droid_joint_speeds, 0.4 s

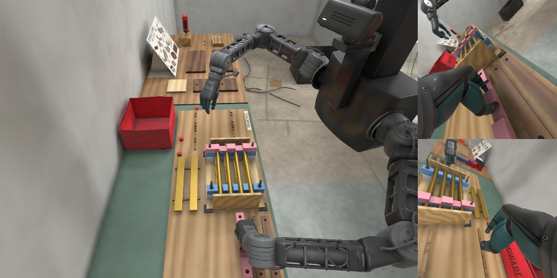R joints 110 75 -107 114 97 -54 -3, 516 -285 969, 1 0 -100, 77 64 0, 12, tips 15 28 124, 15 66 126, 7 44 74, -10 40 66. L joints 69 54 -73 77 115 -76 -93, 572 285 834, 16 -5 -99, 26 97 0, 19, tips 15 -23 124, 15 -70 125, 7 -43 66, -10 -41 58. Torso joints 252. Base. Camera 780 605 1698, -19 -68 -70, -96 29 -1

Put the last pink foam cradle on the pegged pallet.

[0.00, 0.00, 0.00, 0.00, 0.00, 0.00, 0.00, 0.88, 0.000, 0.000, 0.000, 0.000, 0.000, 0.000, 0.000, 0.000, 0.000, 0.000, 0.000, 0.000, 0.18, 0.20, 0.00, 0.37, -0.07, 0.22, 0.68, 0.96, 0.000, 0.000, 0.000, 0.000, 0.000, 0.000, 0.000, -0.003, -0.004, 0.000, -0.002, -0.002, 0.000, 0.000, 0.000, 0.000]
